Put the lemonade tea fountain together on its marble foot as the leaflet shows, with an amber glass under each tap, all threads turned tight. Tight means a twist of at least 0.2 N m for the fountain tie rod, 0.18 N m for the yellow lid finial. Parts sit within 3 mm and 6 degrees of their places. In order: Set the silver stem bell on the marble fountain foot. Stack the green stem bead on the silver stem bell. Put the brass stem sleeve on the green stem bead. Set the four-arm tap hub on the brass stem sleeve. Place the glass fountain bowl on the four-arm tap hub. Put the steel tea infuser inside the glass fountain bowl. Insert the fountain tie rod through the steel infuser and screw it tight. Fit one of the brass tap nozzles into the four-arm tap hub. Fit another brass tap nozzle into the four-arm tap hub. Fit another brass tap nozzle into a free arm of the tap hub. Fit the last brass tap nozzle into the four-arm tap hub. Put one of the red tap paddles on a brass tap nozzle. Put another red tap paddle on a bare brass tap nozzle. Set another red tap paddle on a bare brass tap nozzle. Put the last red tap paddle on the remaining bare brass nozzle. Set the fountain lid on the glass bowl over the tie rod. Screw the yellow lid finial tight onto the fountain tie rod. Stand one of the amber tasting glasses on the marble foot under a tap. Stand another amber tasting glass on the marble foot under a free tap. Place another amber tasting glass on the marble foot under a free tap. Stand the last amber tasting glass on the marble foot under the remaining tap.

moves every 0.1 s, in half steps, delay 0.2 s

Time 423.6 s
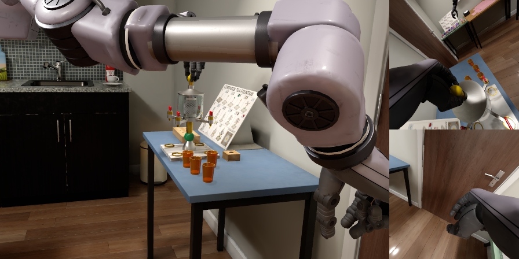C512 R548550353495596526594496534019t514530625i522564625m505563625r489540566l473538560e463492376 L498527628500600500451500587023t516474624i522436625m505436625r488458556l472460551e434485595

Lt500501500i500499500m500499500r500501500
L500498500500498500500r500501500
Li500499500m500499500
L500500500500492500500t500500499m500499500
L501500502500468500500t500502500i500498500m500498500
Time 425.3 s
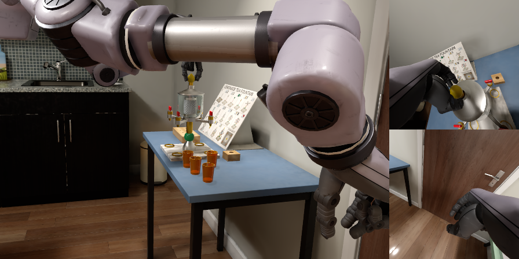C512 R548550353495596526594496533019t514530625i522564625m505563625r489540566l473538560e463492376 L499527629501600499438500421038t515480624i523426626m505427625r489460566l473462559e423520574

L502500499502388504500
L502498499500388504500
L500500500499386503500
L500498500501398502500
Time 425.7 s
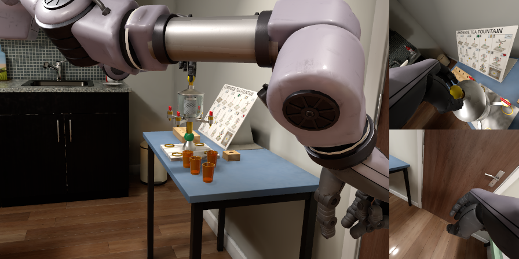C512 R548550353495596526594496534019t514530625i522564625m505563625r489540566l473538560e463492376 L499528629501600499506499400038t515480624i523426626m505427625r489460566l473462559e433515567

L497496499502434504500
hold
hold
hold
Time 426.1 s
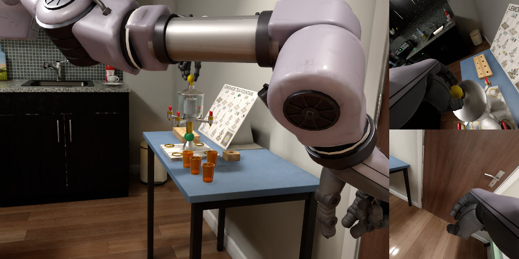C512 R548550353495596526594496533019t514530625i522564625m505563625r489540566l473538560e463492376 L498527629500600500560500420038t515480624i523426626m505427625r489460566l473462559e445498568

L502500499t500498500i500503500m500502500
L502500499499502498500t500495500i499506500m500505500
hold
L501500502500502500500t500496500i499506500m500505500
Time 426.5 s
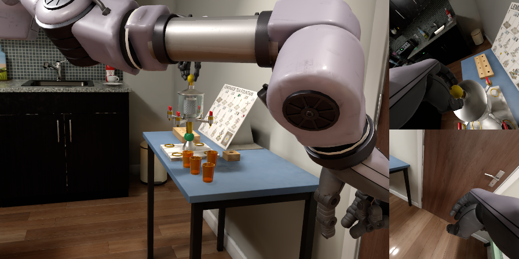C512 R548550353495596526594496534019t514530625i522564625m505563625r489540566l473538560e463492376 L498527629500600500560500420036t515479624i523428626m505428625r489460566l473462559e445497568

L501500502500502500500t500496500i499506500m500505500
L500500500500510500500t500501500i499506500m500505500
L500502500500544500500i500501500m500505500
L502502499500582500500t500495499i500504499m500501499
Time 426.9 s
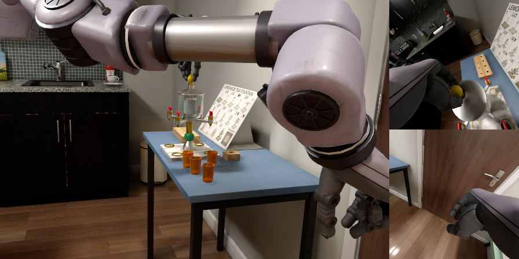C512 R548550353495596526594496534019t514530625i522564625m505563625r489540566l473538560e463492376 L498527629500600500557500418026t515476625i522434626m505434626r489460566l473462559e445498568

L501502497500608500500t501486497i500506498m500503498r500500498l500500498
L501500497500614500500t501480495i499510497m500506497r500500497
L500500500500612500500t501481495m500508497l500500497
L500500500499614498500i499511497m500509497r500500497
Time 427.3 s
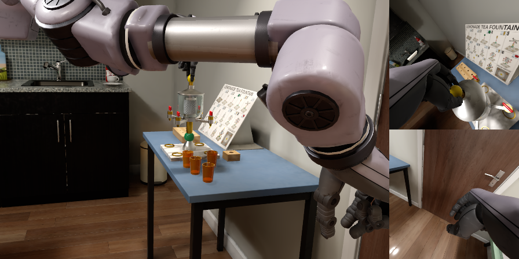C512 R548550353495596526594496534019t514530625i522564625m505563625r489540566l473538560e463492376 L499527629500600500493499400024t515474624i522435626m505435625r489460564l473462558e434514567

L500500500499612498500t501481495m500508497r500500497l500500498
L500500500499614498500l500500498
L500500500500616500500r500500497l500500498
L500500500500614500500
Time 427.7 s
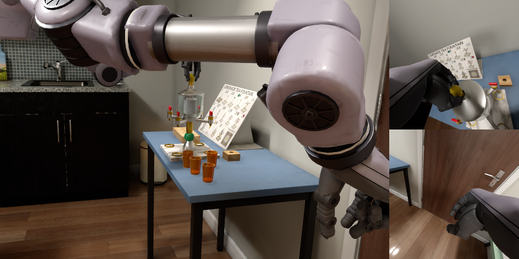C512 R548550353495596526594496534019t514530625i522564625m505563625r489540566l473538560e463492376 L499527629500600500429500430023t515474624i522436626m505436625r489460561l473462556e424520574

L500500500497614499500r500499497l500499498
L500500500497612499500
L500500500497614499500
L500500500497610499500t502481495r500499499l500499498
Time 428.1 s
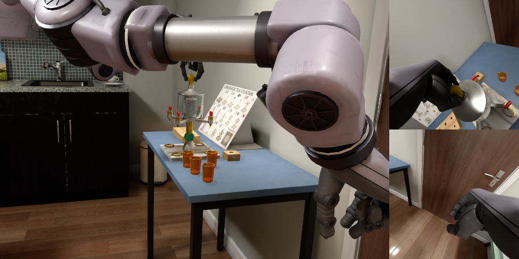C512 R548551353495596526594496534019t514530625i522564625m505563625r489540566l473538560e463492376 L499527628499600501400499505023t515474624i522436626m505436625r488459558l473462553e415516589

L500500500497596499500
L500500500498582501500
L500500500498570501500r500499499l500499499
L499498498498550501500
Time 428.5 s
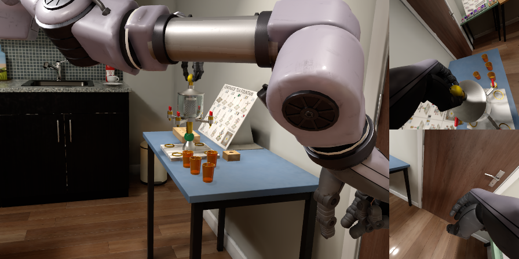C512 R548551353495596526594496534019t514530625i522564625m505563625r489540566l473538560e463492376 L498527628501600500429500570023t515474624i522436626m505436625r488458557l472461551e424501596

hold
hold
Lt500482495m500507498
Lt500488497i499507498m500504499
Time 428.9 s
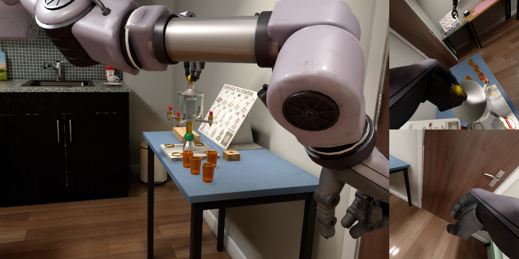C512 R548551353495596526594496534019t514530625i522564625m505563625r489540566l473538560e463492376 L498527628501600500451501587023t516474624i522436626m505436625r488457556l472460551e433486595

Lt500495499i500503499m500502499
Lt501500500i500499500m500500499
hold
L500500500500498500500t501500500i500499500m500499500
Lt500500499i500499500m500499500
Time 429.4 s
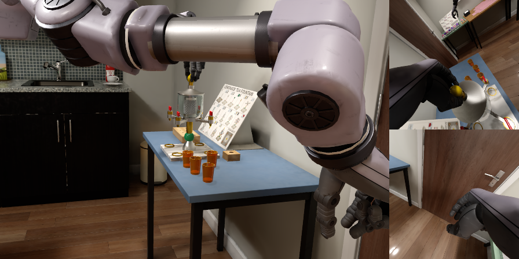C512 R548550353495596526594496534019t514530625i522564625m505563625r489540566l473538560e463492376 L498527628500600500451500587026t515476625i522434626m505435625r488457556l472460551e433486595

L500500500500496500500t500501500i500498500m500498500
L501500502500476500500t500505500i501494500m500494500r500501502l500501501
L501502502501450502500t500506500i501492500m500493501r500501505l500501504
L499502498500430500500t499504500i501494500r500501505l501502506
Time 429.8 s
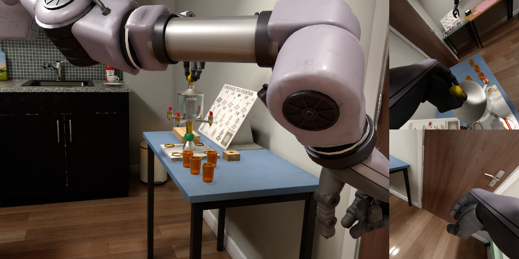C512 R548550353495596526594496533019t514530625i522564625m505563625r489540566l473538560e463492376 L499527628500600500448500586029t516477624i522433626m505433625r488457556l472460551e433487595

L499502498500412500500t499500500r500501506l500502506
L500500500500398500500m500499500r500501505l500501504
L502500499499392498500t500498500r500501505l500500503
L502500499499386498500l500500502
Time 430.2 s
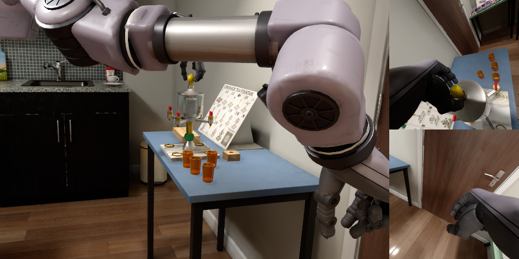C512 R548550353495596526594496534019t514530625i522564625m505563625r489540566l473538560e463492376 L498528628499600500411499546040t515481625i523426626m505427626r489459562l473462557e421504596

L502500499499388498500
L503500501500384500500
L501500502501386502500
L500500500501386502500
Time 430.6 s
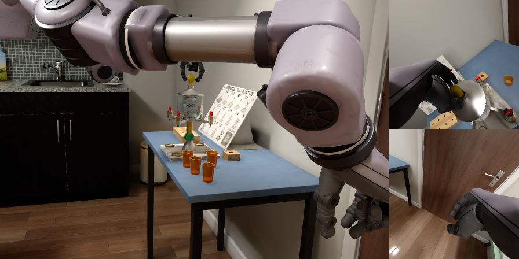C512 R548550353495596526594496533019t514530625i522564625m505563625r489540566l473538560e463492376 L499527629501600499405500468039t515480624i523426626m505427626r489460566l473462559e415518587

L500498500501386502500
L500500500501386502500
L503500501501386502500
L502500499500386504500
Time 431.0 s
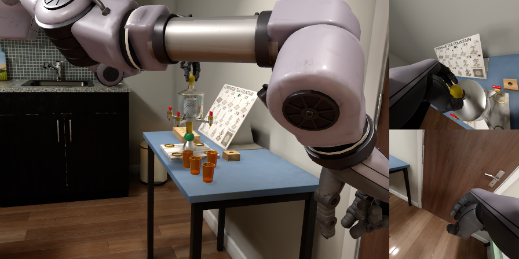C512 R548550353495596526594496533019t514530625i522564625m505563625r489540566l473538560e463492376 L498527629501600499460500409039t515480624i523426626m505427626r489460566l473462559e425520572

L502498499500386504500
L500498500499390503500
L497498499501424502500
L497496499501468502500
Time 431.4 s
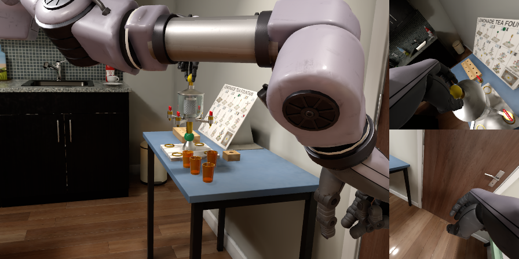C512 R548550353495596526594496533019t514530625i522564625m505563625r489540566l473538560e463492376 L499528629501600500539499408039t515480624i523426626m505427626r489460566l473462559e439507567

hold
hold
hold
L500500500500500500500
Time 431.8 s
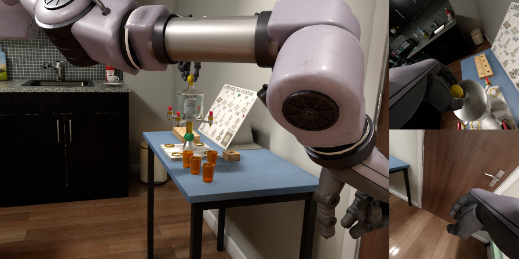C512 R548550353495596526594496534019t514530625i522564625m505563625r489540566l473538560e463492376 L498527629500600500560500420039t515480624i523426626m505427626r489460566l473462559e445498568

L500500500t500497500i500505500m500503500
Lt500495500i499507500m500506500
L501500502500502500500t500495500i499507500
Lt500495500i499507500m500506500
L500500500500502500500t500495500i499507500m500506500
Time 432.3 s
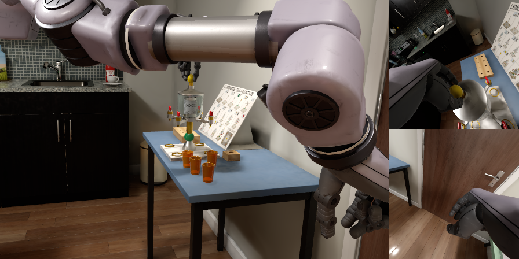C512 R548550353495596526594496534019t514530625i522564625m505563625r489540566l473538560e463492376 L498527629500600500560500420031t515477624i522431626m505431626r489460566l473462559e445498568

L500500500500502500500t500501500i499508500m500506500
L500500500500518500500t500496499i500505499m500502499
L502502499498556501500t502484496i499510497m500506497r500500498l500500499
L501502497500592500500t503471490i499514494m500511494r500500497l500500497
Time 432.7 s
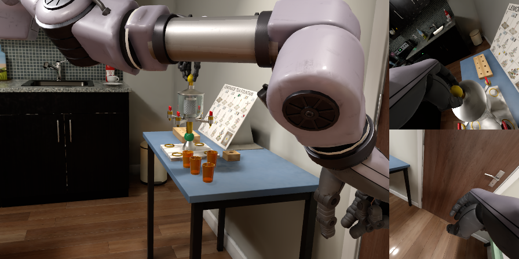C512 R548550353495596526594496534019t514530625i522564625m505563625r489540566l473538560e463492376 L498527629500600500558500419026t515476625i522436627m505436626r489460566l473462559e445498568

L501500497500610500500t504467488i499518493m500514494
L500500500500612500500t503468488m500514494r500500497
L500500500500614500500i498519493m500515494r500500497l500500498
L500500500499614498500l500500498
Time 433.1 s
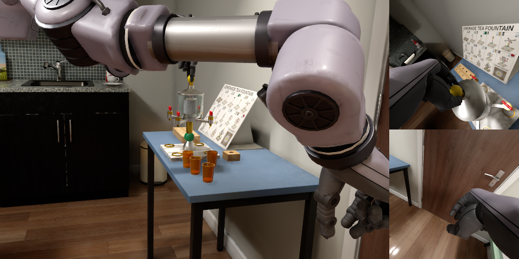C512 R548550353495596526594496533019t514530625i522564625m505563625r489540566l473538560e463492376 L499528629500600500497499400022t515473624i522436626m505436625r489460563l473462557e436512567

L500500500499614498500r500500497l500500498
L500500500499614498500l500499498
L500500500500616500500
L500500500500614500500r500499497l500499498
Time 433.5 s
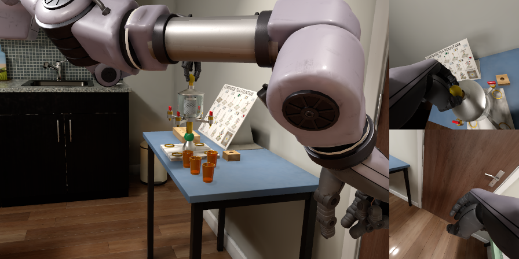C512 R548550353495596526594496534019t514530625i522564625m505563625r489540566l473538560e463492376 L499528629500600500425500434022t515473624i522436626m505436625r489460560l473462554e423521575

L500500500497612499500
L500500500496614500500
L500500500497614499500r500499499l500499499
L500498500497608499500
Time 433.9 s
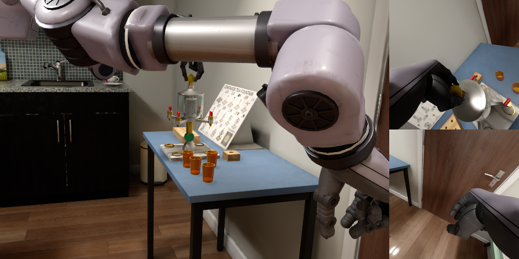C512 R548551353495596526594496534019t514530625i522564625m505563625r489540566l473538560e463492376 L499528628499600501402499520022t515473624i522436626m505436625r488459557l473461552e416512593

L498498501497590499500
L501500502498576501500
L500498500498566501500
L500498500498542501500
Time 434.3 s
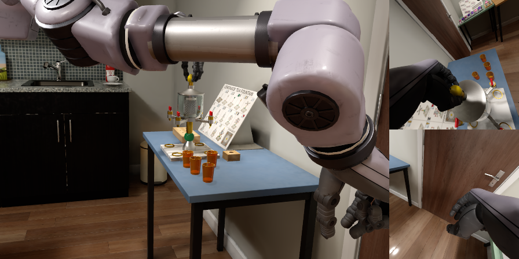C512 R548550353495596526594496534019t514530625i522564625m505563625r489540566l473538560e463492376 L498528628501600501431500573022t515473624i522436626m505436625r488458556l472460552e425500596

hold
hold
hold
Lt501476492i499514495m500511495r500499500
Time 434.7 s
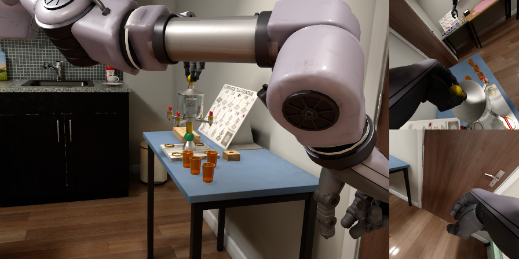C512 R548551353495596526594496534019t514530625i522564625m505563625r489540566l473538560e463492376 L498528628501600500451500587022t515473624i522436626m505436625r488458556l472460552e433486595

Lt500492498i500505499m500504499
Lt500501500i500499500m500499500r500501500
L502498499498498501500r500501500
L500500500498496501500i500499500m500499500
L499500498t500500499m500499500
L499500498500494500500t500502500i500497500m500497500
L500500500500488500500t500505499i501492499m500493499r500501503l500501502
